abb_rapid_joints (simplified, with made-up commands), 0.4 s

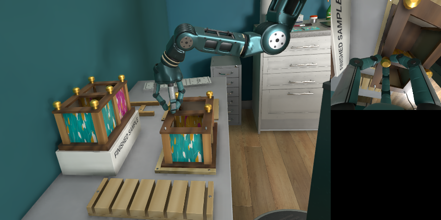R joints -73 18 88 -18 -70 -152, 243 431 156, 0 -1 -100, -69 -72 1, 24, tips 0 -21 153, 17 10 153, -17 10 153. Torso joints 833. Base. Camera -560 735 525, 86 -30 -40, -37 -92 -11
MoveAbsJ [-73.2,17.6,87.6,-18.0,-69.8,-152.2], v10, fine, tool0;
g_MoveTo 24.0;
Set_thumb [0.0,-20.7,152.8];
Set_index [17.5,10.1,152.8];
Set_middle [-17.4,10.1,152.8];
Set_torso [832.6];
Set_base [0.0,0.0,0.0];

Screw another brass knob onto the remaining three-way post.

MoveAbsJ [-76.7,21.7,81.2,-34.0,-81.6,-122.0], v200, fine, tool0;
g_MoveTo 6.1;
Set_thumb [0.0,-14.9,150.6];
Set_index [10.2,6.4,149.4];
Set_middle [-10.1,5.9,148.8];
